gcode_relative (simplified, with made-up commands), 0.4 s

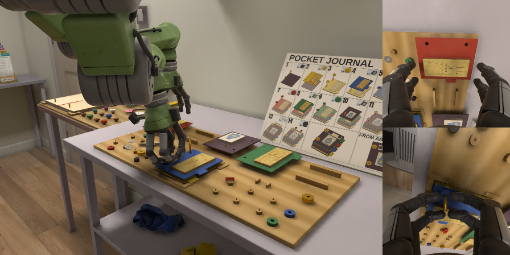R 378 39 836, 9 -20 -98, 93 38 0, 15, tips 18 -17 131, 18 14 131, -18 10 129, -18 -10 129. L 580 274 870, 0 0 -100, 100 1 0, 120, tips 18 68 147, 18 -68 147, -18 -68 147, -18 68 147. Base. Camera -100 -529 1183, 66 68 -33, 71 -70 -2

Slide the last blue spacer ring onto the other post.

T1 G91 G1 X13.5 Y-38.8 Z10.9 A-0.1 B0.1 C-2.3 S28.3
T1 M100 (thumb) 0.0 -4.4 0.1
T1 M100 (index) 0.0 6.2 0.0
T1 M100 (middle) 0.0 9.7 1.0
T1 M100 (ring) 0.0 -10.2 1.0
T2 G91 G1 X0.0 Y0.0 Z0.0 A0.0 B0.0 C0.0 S120.3
